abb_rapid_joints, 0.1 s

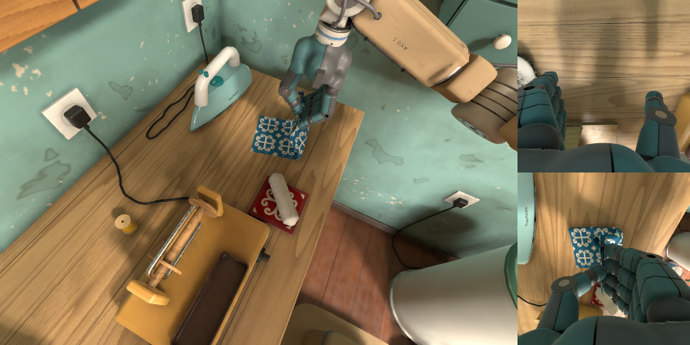R joints 27 58 87 -121 108 -7, 520 -535 133, 7 2 -100, -97 -22 -7, 0, tips 0 -9 177, 43 11 183, 14 11 183, -14 11 183, -43 11 183. L joints 51 16 64 18 -110 98, 661 242 78, 2 0 -100, -1 -100 0, 156, tips 0 97 180, 43 -93 183, 14 -93 183, -14 -93 183, -43 -93 183. Torso joints 498. Camera 443 -73 558, 17 -48 -86, -89 -44 7
T_ROB_R: MoveAbsJ [27.0,58.4,86.9,-120.8,108.3,-7.3], vmax, fine, tool0;
T_ROB_R: g_MoveTo 0.0;
T_ROB_R: Set_thumb [0.0,-8.8,177.5];
T_ROB_R: Set_index [42.7,11.3,182.9];
T_ROB_R: Set_middle [14.2,11.3,182.9];
T_ROB_R: Set_ring [-14.2,11.3,182.9];
T_ROB_R: Set_little [-42.7,11.3,182.9];
T_ROB_L: MoveAbsJ [50.8,15.9,64.2,18.2,-110.4,98.2], vmax, fine, tool0;
T_ROB_L: g_MoveTo 156.4;
T_ROB_L: Set_thumb [0.0,96.6,180.2];
T_ROB_L: Set_index [42.7,-93.4,183.4];
T_ROB_L: Set_middle [14.2,-93.4,183.4];
T_ROB_L: Set_ring [-14.2,-93.4,183.4];
T_ROB_L: Set_little [-42.7,-93.4,183.4];
Set_torso [498.1];

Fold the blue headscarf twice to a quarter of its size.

T_ROB_R: MoveAbsJ [26.2,57.1,86.5,-122.3,106.9,-8.9], vmax, fine, tool0;
T_ROB_R: Set_thumb [0.0,-7.6,177.2];
T_ROB_R: Set_index [42.7,9.7,182.4];
T_ROB_R: Set_middle [14.2,9.7,182.4];
T_ROB_R: Set_ring [-14.2,9.7,182.4];
T_ROB_R: Set_little [-42.7,9.7,182.4];
